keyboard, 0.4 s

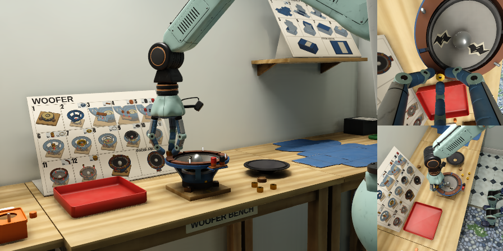R -59 206 1037, 0 100 1, -21 1 -98, 23, tips 0 -20 147, 17 9 147, -17 10 147. Base. Camera 321, 0 14 99, 100 3 0

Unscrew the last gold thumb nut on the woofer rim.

> e45
